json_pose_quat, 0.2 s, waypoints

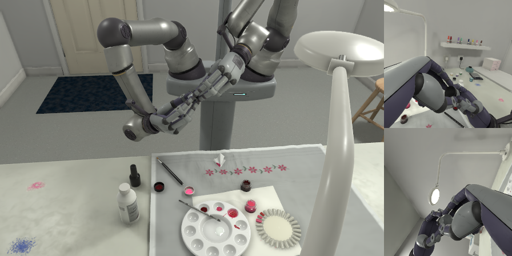R 515 -116 972, -22 75 62, 97 21 8, 21, tips 17 30 137, 24 67 138, 5 70 139, -11 28 71. L 506 -91 990, 25 -71 -66, -95 -7 -29, 26, tips 17 -29 137, 24 -71 138, 5 -72 138, -11 -28 73. Camera 1174 -88 1372, -80 -3 -60, -4 100 1
{"right": {"position": [0.515, -0.116, 0.972], "rotation": [0.690, -0.245, -0.361, -0.577], "gripper": 0.021, "thumb": [0.017, 0.030, 0.137], "index": [0.024, 0.067, 0.138], "middle": [0.005, 0.070, 0.139], "ring": [-0.011, 0.028, 0.071]}, "left": {"position": [0.506, -0.091, 0.990], "rotation": [0.167, 0.625, -0.662, 0.378], "gripper": 0.026, "thumb": [0.017, -0.029, 0.137], "index": [0.024, -0.071, 0.138], "middle": [0.005, -0.072, 0.138], "ring": [-0.011, -0.028, 0.073]}}

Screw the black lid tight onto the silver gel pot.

{"right": {"position": [0.514, -0.116, 0.972], "rotation": [0.718, -0.263, -0.351, -0.540], "gripper": 0.006, "thumb": [0.020, 0.058, 0.128], "index": [0.023, 0.053, 0.133], "middle": [0.005, 0.054, 0.132]}, "left": {"position": [0.506, -0.092, 0.990], "rotation": [0.110, 0.517, -0.749, 0.400], "gripper": 0.011, "thumb": [0.017, -0.042, 0.134], "index": [0.024, -0.066, 0.137], "middle": [0.005, -0.066, 0.136], "ring": [-0.011, -0.027, 0.072]}}
